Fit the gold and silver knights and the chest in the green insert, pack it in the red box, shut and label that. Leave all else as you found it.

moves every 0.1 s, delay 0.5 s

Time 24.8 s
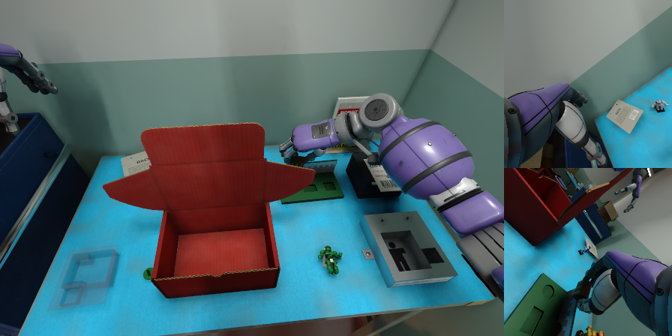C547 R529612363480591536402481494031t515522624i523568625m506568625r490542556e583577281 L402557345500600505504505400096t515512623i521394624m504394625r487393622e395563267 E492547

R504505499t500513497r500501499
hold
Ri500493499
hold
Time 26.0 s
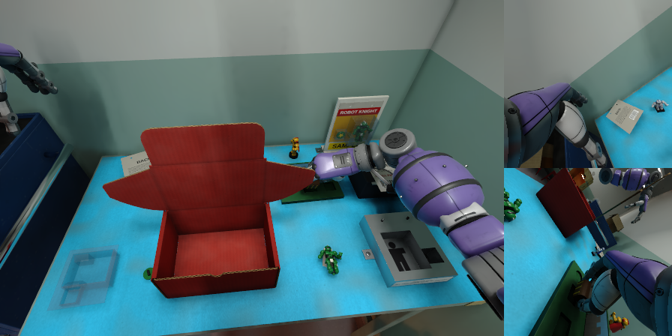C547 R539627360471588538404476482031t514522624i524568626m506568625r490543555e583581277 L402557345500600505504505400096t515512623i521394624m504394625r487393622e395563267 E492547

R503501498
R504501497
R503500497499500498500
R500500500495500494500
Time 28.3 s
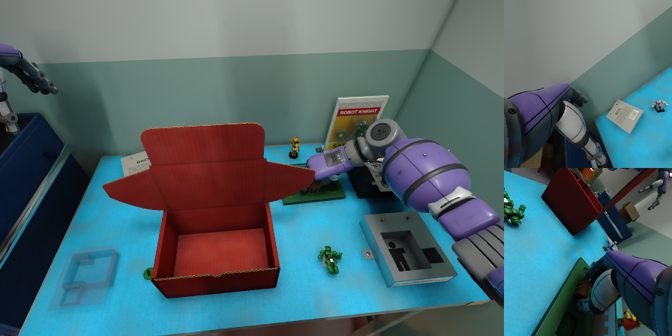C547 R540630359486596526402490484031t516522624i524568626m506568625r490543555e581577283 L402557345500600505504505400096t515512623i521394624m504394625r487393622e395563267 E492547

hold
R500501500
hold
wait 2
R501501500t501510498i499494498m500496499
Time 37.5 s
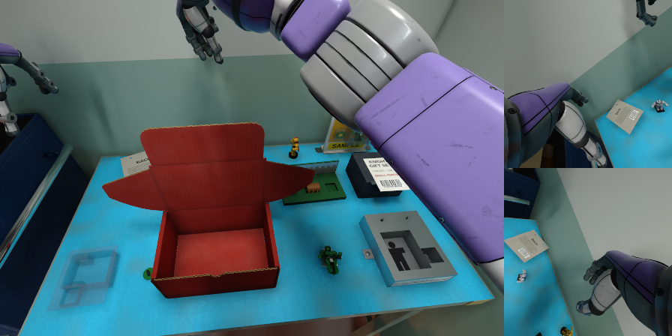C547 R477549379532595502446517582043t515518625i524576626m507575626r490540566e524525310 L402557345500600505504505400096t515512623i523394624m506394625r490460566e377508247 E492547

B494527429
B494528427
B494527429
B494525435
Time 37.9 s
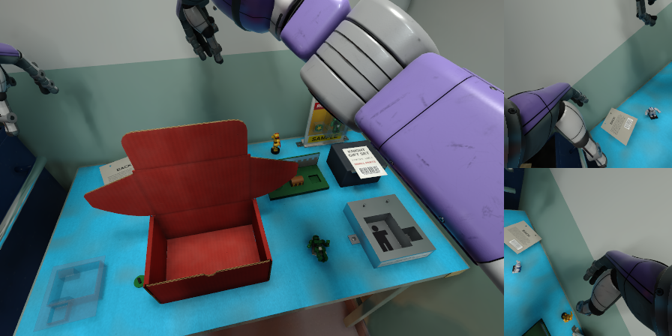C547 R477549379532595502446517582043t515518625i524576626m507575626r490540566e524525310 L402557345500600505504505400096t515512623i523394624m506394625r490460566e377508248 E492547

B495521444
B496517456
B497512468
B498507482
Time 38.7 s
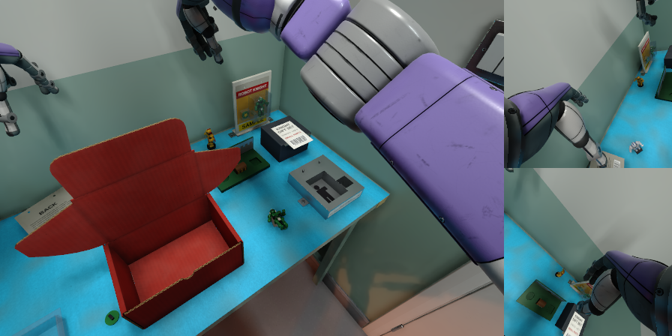C547 R477549379532595502446517582043t515518625i524576626m507575626r490540566e524525310 L402557345500600505504505400096t515512623i523394624m506394625r490460566e378508248 E492547

hold
L501520500498499500500t500498501i501505501m500502500e499510505
L503541501495498500500t500493501i501511501m500508500
L503551501494498499500t500489501i500514501m500512500
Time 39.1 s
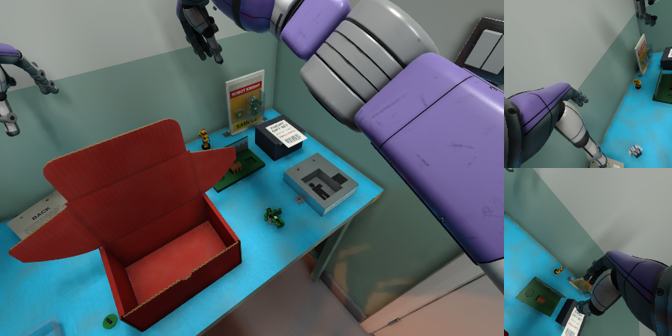C547 R477549379532595502446517582043t515518625i524576626m507575626r490540566e524525310 L402557345500600505504505400096t515512623i523394624m506394625r490460566e377508247 E492547

L503549501495498499500t500488501i500512500m500512500
L503547500495498499500t500488500i500511500m500512500
L503547500495498500500t500488500i500511500m500512500e506509517
L503548501495498500500t500488500i500512500m500512500e506514517
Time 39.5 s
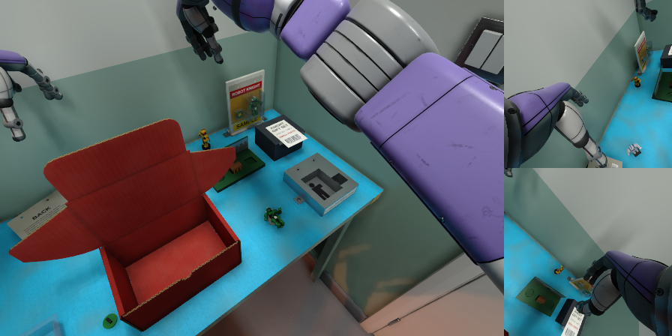C547 R477549379532595502446517582043t515518625i524576626m507575626r490540566e524525310 L402565345499600501505501400096t515510624i524400625m506396625r490460566e378512250 E492547

L503548501495497499500t500488500i500505500m500512500e506521517
L503548501495497499500t500491500i500505500m500505500
L503544501496498500500t500497500m500505500
L502529500497499500500t500498500
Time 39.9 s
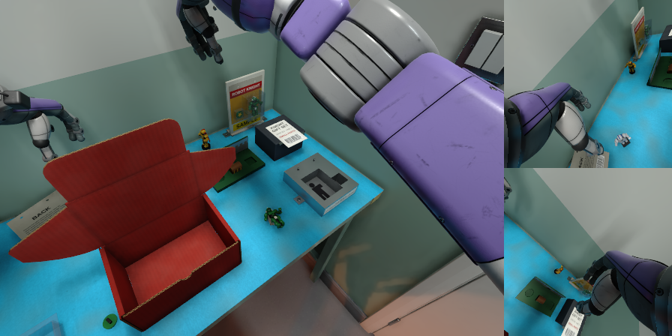C547 R477549379532595502446517582043t515518625i524576626m507575626r490540566e524525310 L404587345501600493508493401065t515494624i524416626m506412625r490460566e379517256 E492547

L501509500t500496499i500503499m500504499r500500499
Lt500499500i500501500m501501500r500501500
hold
L501500500t500501500
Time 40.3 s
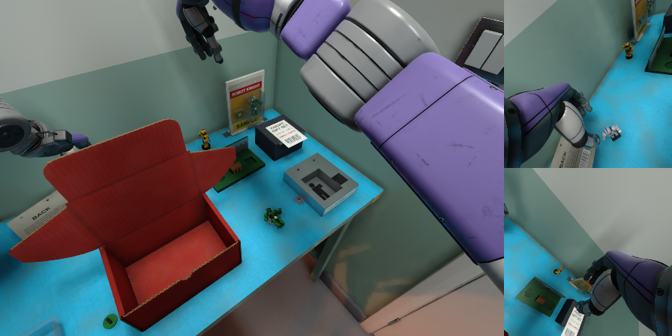C547 R477549379532595502446517582043t515518625i524576626m507575626r490540566e524525310 L405607345502599485512485402045t515483624i524423626m506422625r490460566e383525264 E492547

L504505502500496500500
L508510504500493500500r500499500
L507515502
L502518499
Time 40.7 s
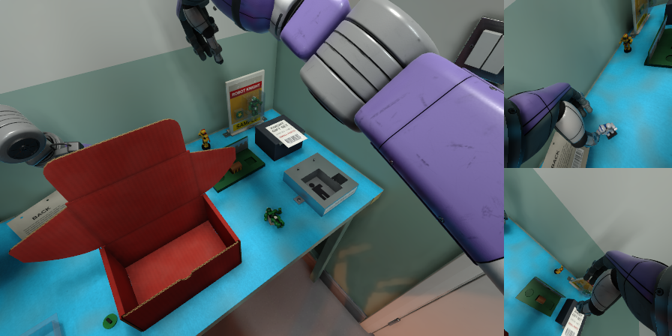C547 R477549379532595502446517582043t515518625i524576626m507575626r490540566e524525310 L405610345502599484512484402042t515482624i524425625m507425625r490460566e383526265 E492547

L500520496
L500520496e502506503
L501520497
L501518498
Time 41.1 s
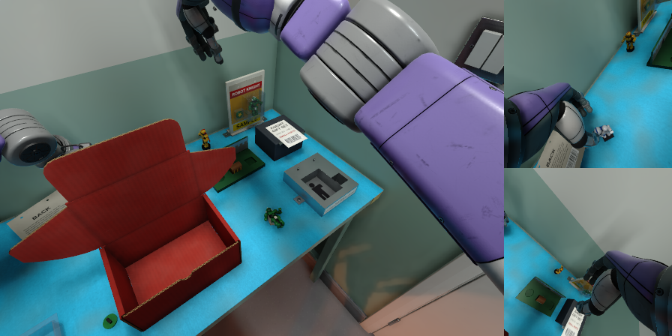C547 R477549379532595502446517582043t515518625i524576626m507575626r490540566e524525310 L408614346503599485518484403042t515482624i524425626m507425625r490460566e385528267 E492547

L501511498
hold
hold
Lt500498500i500503500m500503500
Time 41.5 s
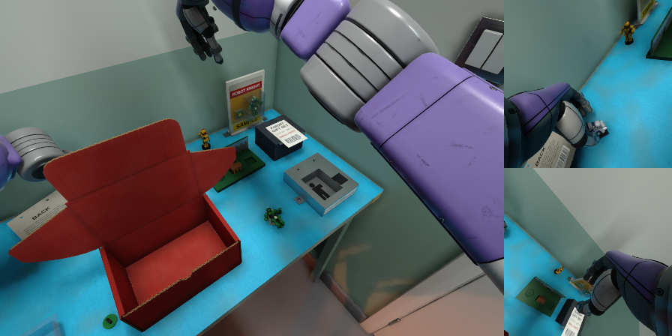C547 R477549379532595502446517582043t515518625i524576626m507575626r490540566e524525310 L408622344503599484518484403042t515482624i524425626m507425625r490460566e386531269 E492547

Lt500496500i500505500m500505500
Lt500496500i500506500m500505500
Lt500496500i500506500m500505500
Lt500497500i500506500m500505500
Lt500497500i500506500m500505500
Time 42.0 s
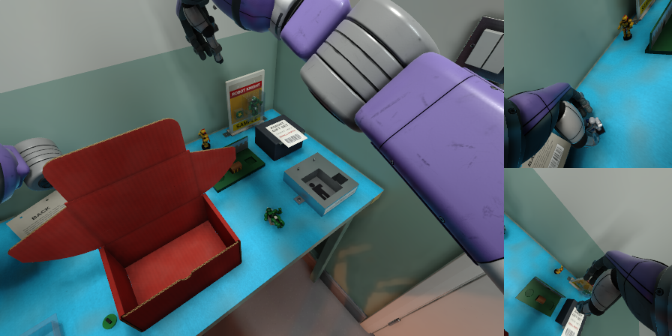C547 R477549379532595502446517582043t515518625i524576626m507575626r490540566e524525310 L408625344503599485518484403041t515482624i524426626m507425625r490460566e386533269 E492547

Lt500497500i500506500m500505500
Lt500496500i500506500m500505500
Lt500496500i500506500m500505500
Lt500496500i500506500m500505500
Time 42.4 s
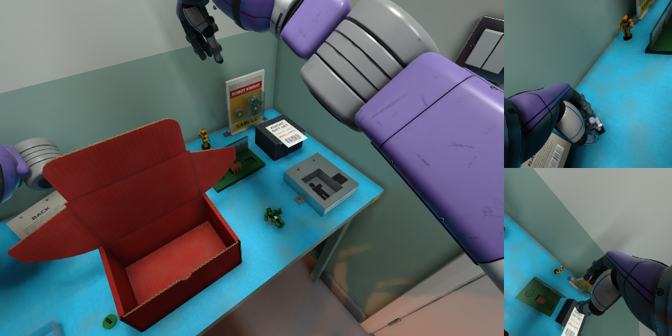C547 R477549379532595502446517582043t515518625i524576626m507575626r490540566e524525310 L408625344503599485518484403029t515477624i524433626m507432625r490460566e386533269 E492547

Lt500501500i500501500m500503500
Lt500495499i499503499m499502499r500500499
Lt500490498i499504498m499503498r500500497
Lt501486496i499506497m499504497
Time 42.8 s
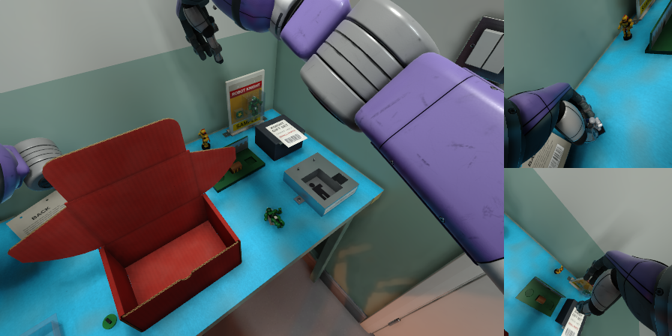C547 R477549379532595502446517582043t515518625i524576626m507575626r490540566e524525310 L408625344503599485518484403020t515474624i524440626m507438626r490460566e386533269 E492547

Lt501487497i499506498r500500497
Lt501487497i499507498m500506498r500500497
Li499508498m500507498
Lr500500497
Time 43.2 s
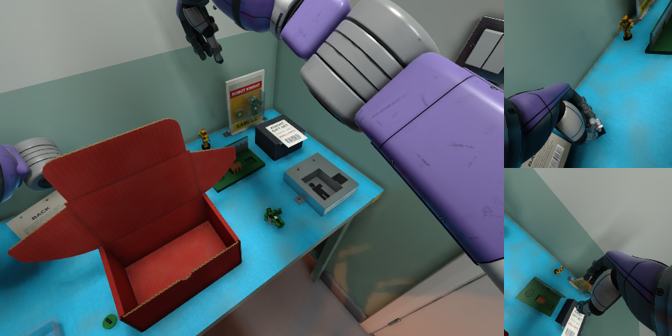C547 R477549379532595502446517582043t515518625i524576626m507575626r490540566e524525310 L408625344503599485518484403018t515473624i524442626m506440625r490459565e386533269 E492547

Lr500499497
L500499500
L500492500r500499497
L500484500
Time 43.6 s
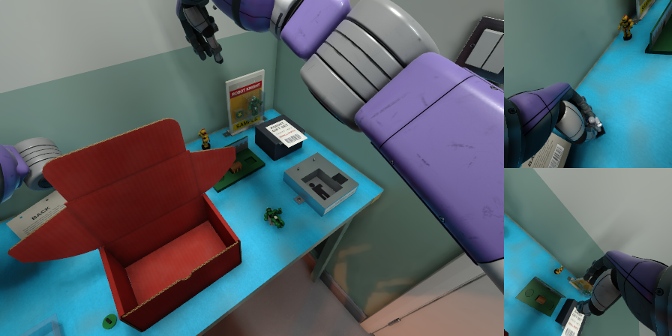C547 R477549379532595502446517582043t515518625i524576626m507575626r490540566e524525310 L408625344503599485518484403016t515472624i524442626m506440625r490459561e386533269 E492547

L500480501
L499482500r500499499
L500488500
hold
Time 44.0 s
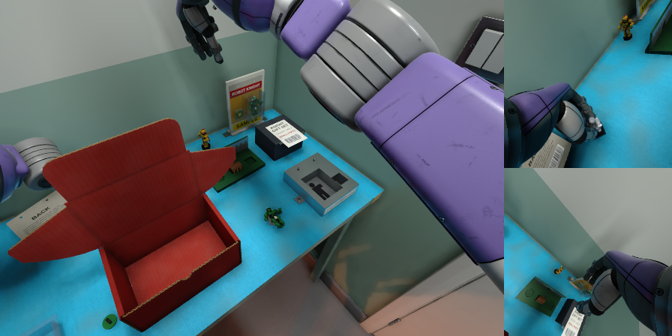C547 R477549379532595502446517582043t515518625i524576626m507575626r490540566e524525310 L408624344503599485518484403016t515472624i525442626m506440625r490458558e386532268 E492547

hold
hold
L508486509500497500500
L517473517500495500500e510487514
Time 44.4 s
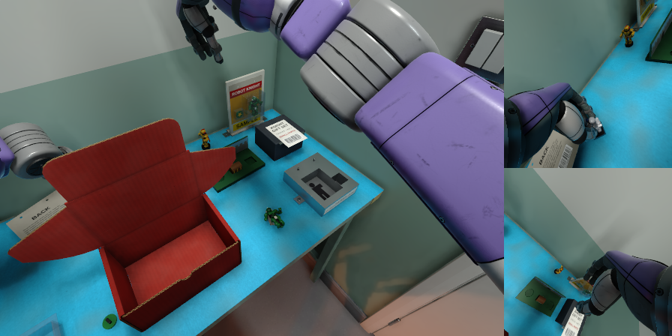C547 R477549379532595502446517582043t515518625i524576626m507575626r490540566e524525310 L408616344503599485518484403016t515472624i525442626m506440625r490457556e384529266 E492547

L521468521500494500500e513483516
L520471519500494500500e513486515
L520469520500494500500e514487515
L520470519500494500500e517487518
L520468520500494500500
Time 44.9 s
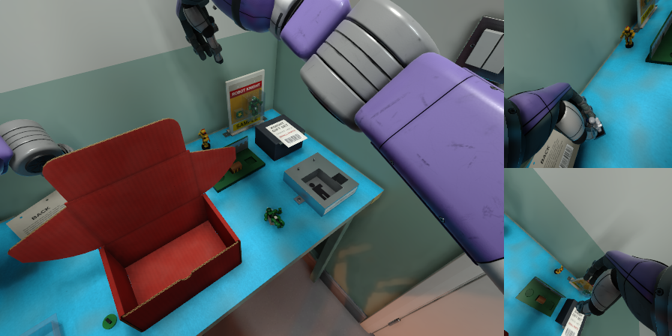C547 R477549379532595502446517582043t515518625i524576626m507575626r490540566e524525310 L411612347503599485521485403016t515472624i525442626m506440625r490457556e387526269 E492547

L519471519500494500500
L512482512
hold
hold
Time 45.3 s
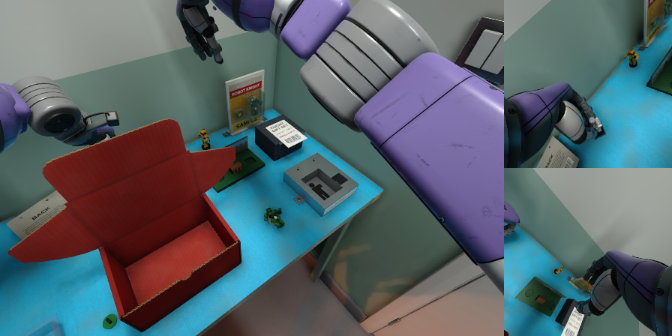C547 R477549379532595502446517582043t515518625i524576626m507575626r490540566e524525310 L419599355505599485529484406016t515472624i525442626m506440625r490457556e393521276 E492547

Lt502488497i498508497
hold
B500497500
B501493500
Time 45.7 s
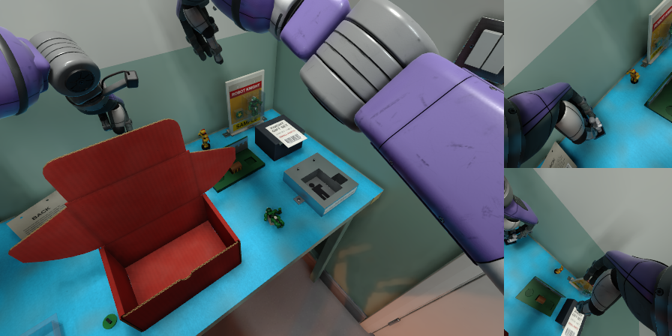C547 R477549379532595502446517582043t515518625i524576626m507575626r490540566e524525310 L426590361506599485536484408016t515472624i525442626m506440625r490457556e398518280 E492547

B501488500
B502483500
B502478500
L501499500 B503474500
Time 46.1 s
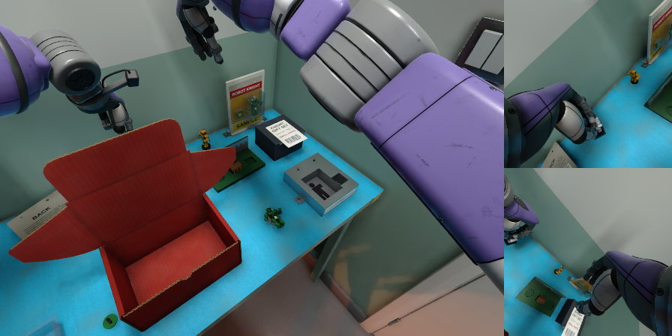C547 R477549379532595502446517582043t515518625i524576626m507575626r490540566e525525310 L426590361506599486535484408016t515472624i524442626m506440625r490457556e398518280 E492547

B503471500
B503468501
B503466501
B503464500
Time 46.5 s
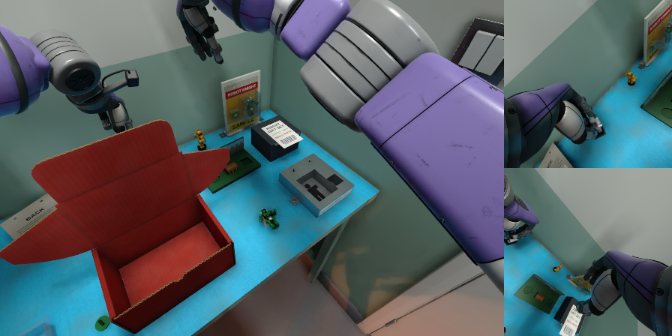C547 R477549379532595502446517582043t515518625i524576626m507575626r490540566e526525310 L426590361506599486535485408016t515472624i524442626m506440625r490457556e399518281 E492547

B503464500
B504464500
B504464500
B503465500
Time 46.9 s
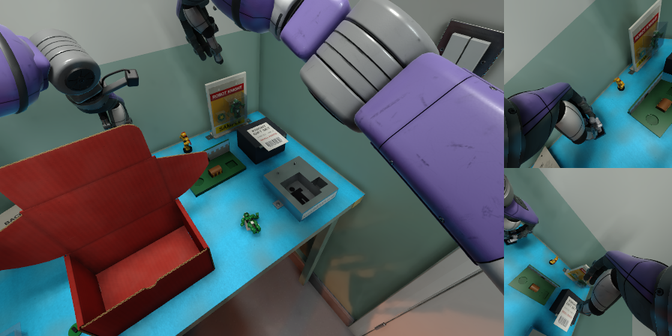C547 R477549379532595502446517582043t515518625i524576626m507575626r490540566e526525310 L426589361506599486535484408016t515472624i524442626m506440625r490457556e400518281 E492547

B503467500
B503469500
B503472500
B502476500
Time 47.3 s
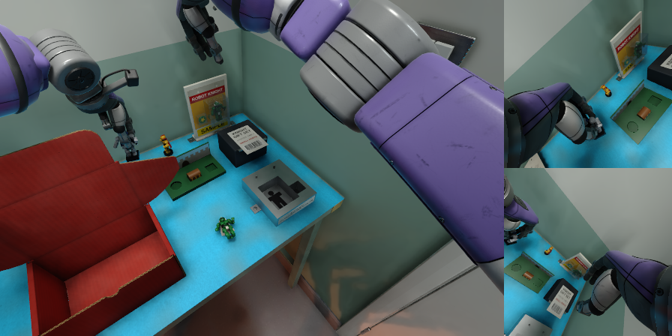C547 R477549379532595502446517582043t515518625i524576626m507575626r490540566e526525310 L426589361506599486535485408016t515472624i524442626m506440625r490457556e399518281 E492547

B502480500
B501484501
B501489501
B501495500
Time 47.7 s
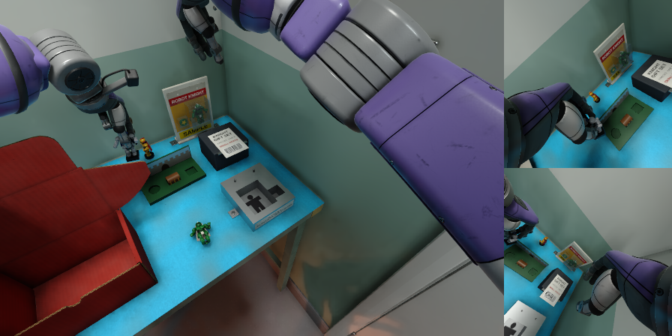C547 R477549379532595502446517582043t515518625i524576626m507575626r490540566e525525310 L426589361506599486535485408016t515472624i524442626m506440625r490457556e399518281 E492547

hold
hold
hold
hold
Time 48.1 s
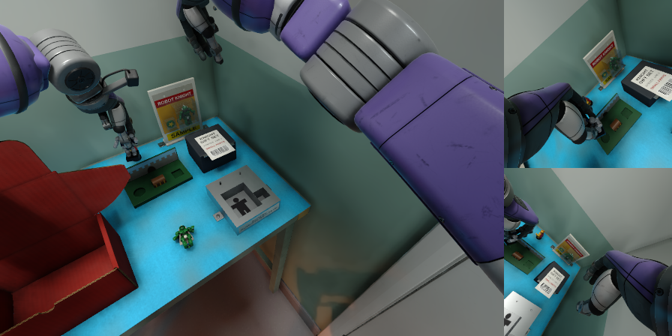C547 R477549379532595502446517582043t515518625i524576626m507575626r490540566e524525310 L426589361506599486535485408016t515472624i524442626m506440625r490457556e398518280 E492547

hold
hold
hold
L512516511502493504500
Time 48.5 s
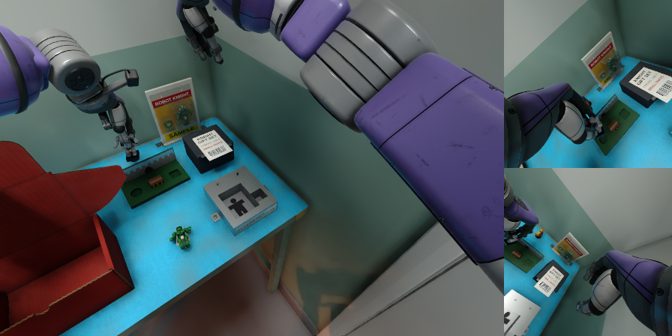C547 R477549379532595502446517582043t515518625i524576626m507575626r490540566e524525310 L426590361506599486535484408016t515472624i524442626m506440625r490457556e398518280 E492547

L524531521503487508500
L527537522502487509500
L522534520502488508500
L516532516502489507500
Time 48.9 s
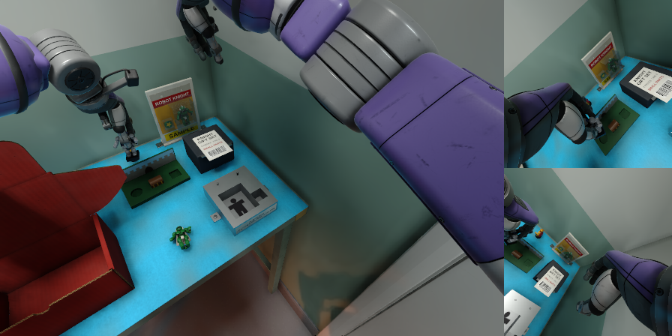C547 R477549379532595502446517582043t515518625i524576626m507575626r490540566e524525310 L426589361506599486535484408016t515472624i524442626m506440625r490457556e398518280 E492547

L512530514502491506500e538522515
L512530514502491505500e540527513
L512527513502492505500e538532508
L507517507501495503500e523523504
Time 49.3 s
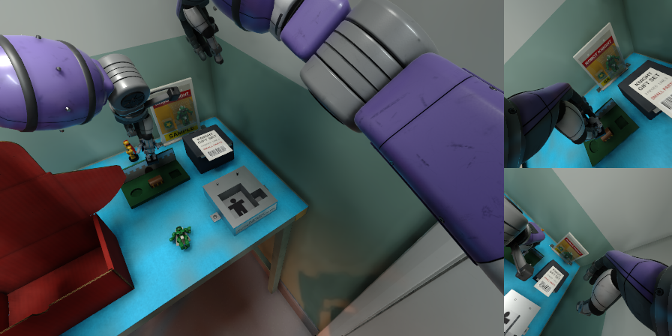C547 R477549379532595502446517582043t515518625i524576626m507575626r490540566e524525310 L435603370497599489553492416016t515472624i524442626m506440625r490457556e414526292 E492547

L502506502
hold
hold
hold
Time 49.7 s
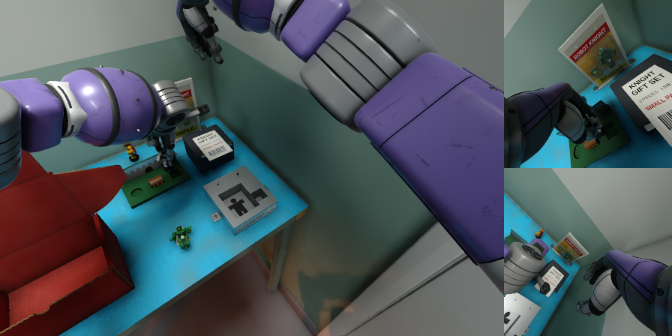C547 R477549379532595502446517582043t515518625i524576626m507575626r490540566e524525310 L440616376490599490565499424016t515472624i524442626m506440625r490457556e431538298 E492547

L500502500
L500505500
L501506500500501501500
L502505500
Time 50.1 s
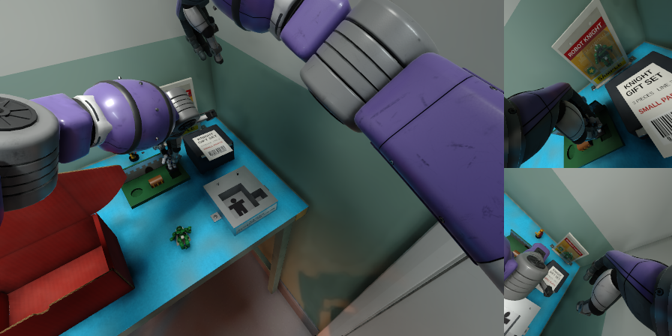C547 R477549379532595502446517582043t515518625i524576626m507575626r490540566e524525310 L441618376490599491566500425016t516472624i524442626m506440625r490457556e433540298 E492547

L501505500
L500506500
L500505500
L502503500
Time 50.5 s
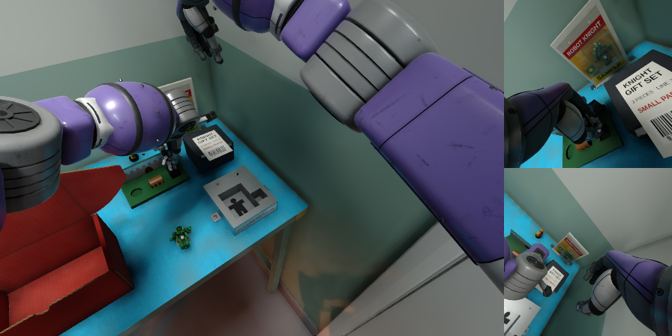C547 R477549379532595502446517582043t515518625i524576626m507575626r490540566e524525310 L441619376489599491565500424016t516472624i524442626m506440625r490457556e434541298 E492547

L504501500
L505500500
L504500499500500499500
L500501500500500496500
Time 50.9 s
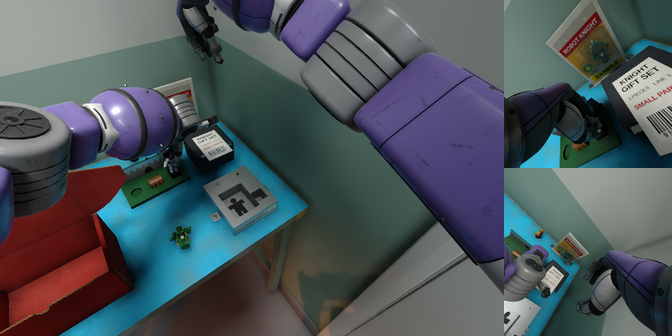C547 R477549379532595502446517582043t515518625i524576626m507575626r490540566e524525310 L441621376489599491565500424016t516472624i524442626m506440625r490457556e435543298 E492547

L496501501499500493500
L495501500499500491500
L494501500499500490500
L495501501499500490500
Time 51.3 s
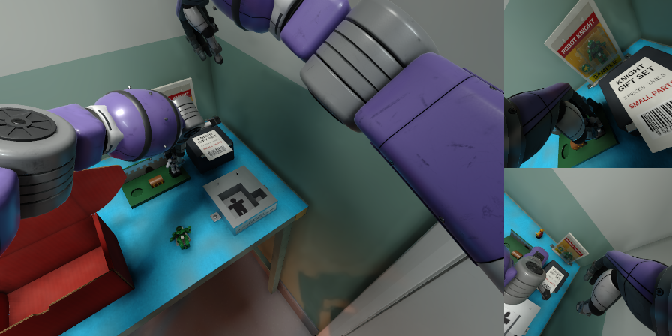C547 R477549379532595502446517582043t515518625i524576626m507575626r490540566e524525310 L443622376489599491565500424016t516472624i524443626m506440625r490457556e436543298 E492547

L495501501499500492500
L497501501499500495500
L498502500
L500503500
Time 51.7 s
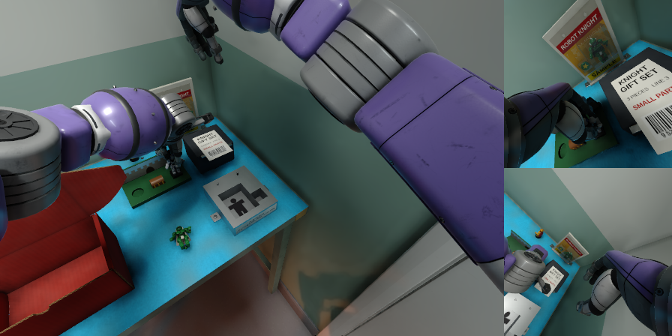C547 R477549379532595502446517582043t515518625i524576626m507575626r490540566e524525310 L442622376502599489565491424016t516472624i524443626m506440625r490457556e431543297 E492547

L499503500
L498503500
L498503500
L500500500
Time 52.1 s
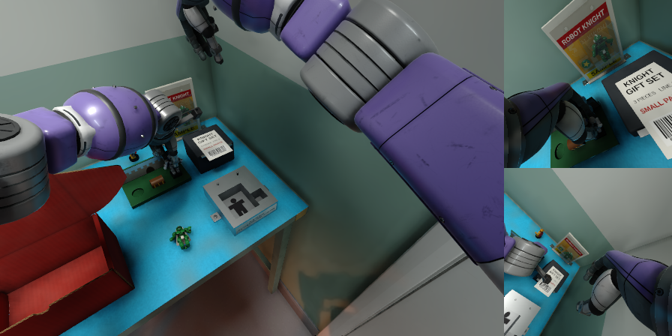C547 R477549379532595502446517582043t515518625i524576626m507575626r490540566e524525310 L440623376510599488564484424016t516472624i524443626m506440625r490457556e429544296 E492547

hold
hold
hold
hold
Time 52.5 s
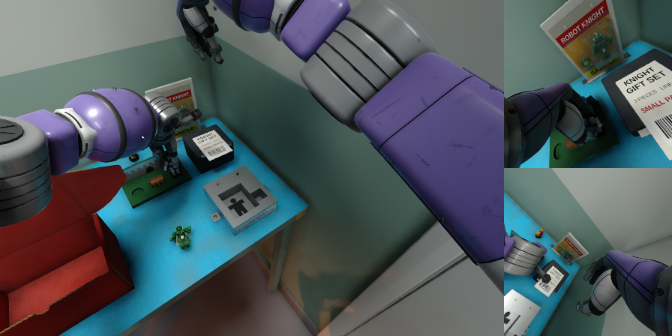C547 R477549379532595502446517582043t515518625i524576626m507575626r490540566e524525310 L440624377509599488564485424016t516472624i524443626m506441625r490457556e429545296 E492547

hold
Lt501489497i498506498m500504498
Lt500495499i499503499m500502499
Lt500501500i500499500m500499500
Lt500501500m500499500
Lt500502500i500498500m500498500
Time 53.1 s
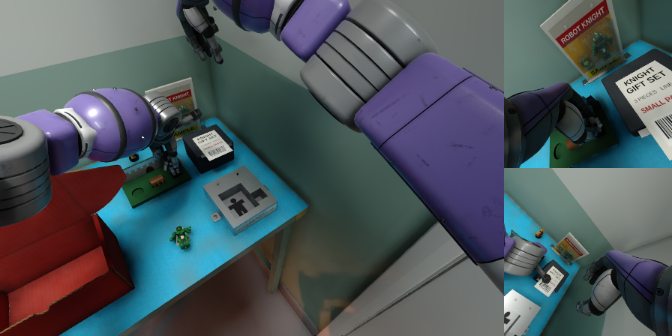C547 R477549379532595502446517582043t515518625i524576626m507575626r490540566e524525310 L440624377509599488564485424016t516472624i524443626m506441625r490457556e429545296 E492547

Lt500502500i500498500m500498500
Lt500504500i500495500m500494500
Lt500507500i500488500m500488500r500502505
Lt500504500m500487500r500503506
Lt500501500i500493500m500490499r500502507
